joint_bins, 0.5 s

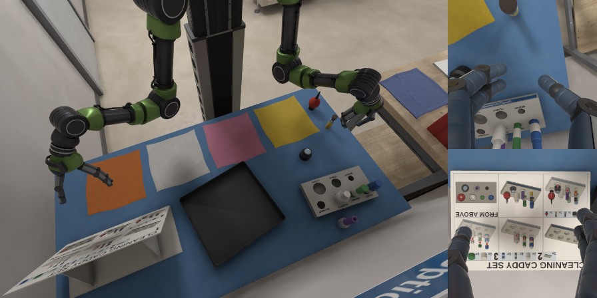R joints 64 12 117 9 -76 -145, 390 -656 1057, 55 0 -83, -8 100 -5, 126, tips 0 -75 146, 12 74 147, -12 74 147. L joints 15 5 118 -29 -94 -140, 477 379 978, 1 0 -100, 43 90 0, 39, tips 0 29 145, 12 -27 146, -12 -28 146. Torso joints 675. Base. Camera 765 -294 1738, -44 15 -88, 37 93 -3

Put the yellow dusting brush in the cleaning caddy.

128 128 128 128 128 128 255 128 128 128 128 128 128 128 128 128 142 95 149 126 137 137 80 128 128 128 128 128 128 128 128 128 128 128 128 128
